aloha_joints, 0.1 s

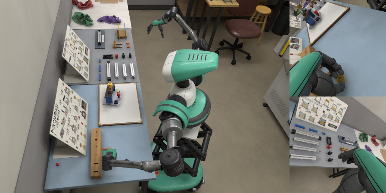R joints 126 93 -71 105 -87 97 -168, 404 -458 329, 0 1 -100, 100 0 0, 96, tips 15 -12 123, 21 106 124, 4 106 125, -13 107 122, -28 104 102. L joints 68 117 -80 111 138 -61 -92, 298 455 19, 0 0 -100, -39 92 0, 14, tips 15 -32 124, 24 -60 126, 6 -61 125, -10 -41 57, -21 -41 52. Torso joints 199. Base. Camera -44 1011 1286, 21 -65 -73, -92 -38 6
[1.180, 2.043, -1.404, 1.936, 2.406, -1.070, -1.602, 0.15, 0.015, -0.032, 0.124, 0.024, -0.060, 0.126, 0.006, -0.061, 0.125, -0.010, -0.041, 0.057, -0.021, -0.041, 0.052, 2.191, 1.629, -1.231, 1.835, -1.517, 1.701, -2.927, 1.00, 0.015, -0.012, 0.123, 0.021, 0.106, 0.124, 0.004, 0.106, 0.125, -0.013, 0.107, 0.122, -0.028, 0.104, 0.102, 0.199, 0.000, 0.000, 0.000]

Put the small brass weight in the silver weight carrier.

[1.162, 2.047, -1.306, 2.054, 2.363, -0.983, -1.375, 0.00, 0.017, -0.043, 0.121, 0.023, -0.053, 0.124, 0.006, -0.056, 0.123, -0.011, -0.042, 0.056, -0.022, -0.042, 0.051, 2.191, 1.629, -1.232, 1.834, -1.518, 1.700, -2.927, 1.00, 0.015, -0.012, 0.123, 0.021, 0.106, 0.124, 0.004, 0.106, 0.125, -0.013, 0.107, 0.122, -0.028, 0.104, 0.102, 0.199, 0.000, 0.000, 0.000]
